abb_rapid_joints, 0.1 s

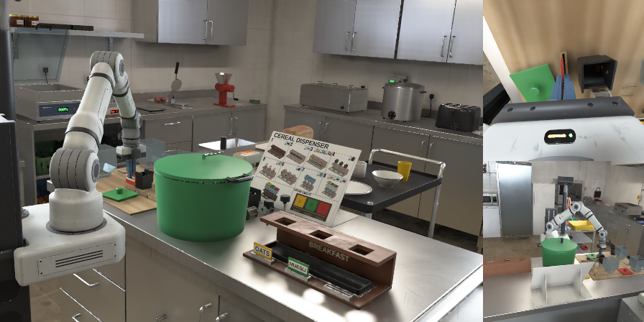R joints -50 44 89 0 48 133, 442 460 74, -1 -1 -100, 99 13 -1, 3. Torso joints 589. Base. Camera -387 -1312 641, 60 76 -25, 79 -61 5
MoveAbsJ [-50.2,43.7,89.3,0.0,47.6,132.9], vmax, fine, tool0;
g_MoveTo 2.7;
Set_torso [589.0];
Set_base [0.0,0.0,0.0];

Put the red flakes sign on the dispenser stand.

MoveAbsJ [-48.7,37.8,94.7,0.0,48.1,131.4], vmax, fine, tool0;
g_MoveTo 0.0;
Set_base [0.1,0.0,0.0];
